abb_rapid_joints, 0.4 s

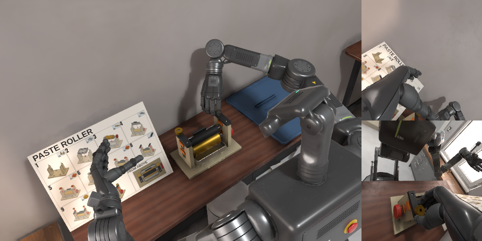R joints 105 15 -83 54 130 -104 -88, 511 -51 168, -1 1 -100, -74 68 1, 27, tips 15 26 125, 21 68 126, 4 68 126, -13 68 122, -28 71 109. L joints 37 37 54 129 86 -92 86, 356 368 360, 47 -88 7, -88 -47 -3, 96, tips 15 12 123, 21 -106 124, 4 -106 125, -13 -107 122, -28 -104 102. Torso joints 227. Base. Camera -253 456 1002, 66 -30 -69, -51 -85 -11
T_ROB_R: MoveAbsJ [104.9,15.0,-82.7,54.0,130.3,-104.4,-88.2], vmax, fine, tool0;
T_ROB_R: g_MoveTo 27.0;
T_ROB_R: Set_thumb [15.4,25.9,125.1];
T_ROB_R: Set_index [21.3,68.2,125.5];
T_ROB_R: Set_middle [3.8,67.6,126.0];
T_ROB_R: Set_ring [-12.8,68.2,121.7];
T_ROB_R: Set_little [-27.8,71.0,109.2];
T_ROB_L: MoveAbsJ [37.1,37.1,53.7,129.1,86.4,-92.2,86.3], vmax, fine, tool0;
T_ROB_L: g_MoveTo 96.0;
T_ROB_L: Set_thumb [15.0,12.0,123.1];
T_ROB_L: Set_index [21.1,-105.6,124.2];
T_ROB_L: Set_middle [4.0,-106.2,125.3];
T_ROB_L: Set_ring [-12.6,-106.9,121.5];
T_ROB_L: Set_little [-28.2,-104.4,102.2];
Set_torso [226.7];
Set_base [0.0,0.0,0.0];

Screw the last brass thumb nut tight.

T_ROB_R: MoveAbsJ [105.1,14.9,-82.9,54.0,129.9,-104.5,-88.2], vmax, fine, tool0;
T_ROB_R: g_MoveTo 9.2;
T_ROB_R: Set_thumb [15.1,31.9,124.1];
T_ROB_R: Set_index [21.1,64.6,125.7];
T_ROB_R: Set_middle [3.7,63.5,125.1];
T_ROB_R: Set_ring [-12.8,59.7,121.7];
T_ROB_R: Set_little [-27.5,62.3,109.3];
T_ROB_L: MoveAbsJ [37.2,37.1,53.6,129.1,86.4,-92.2,86.3], vmax, fine, tool0;
Set_base [-0.1,0.0,0.0];
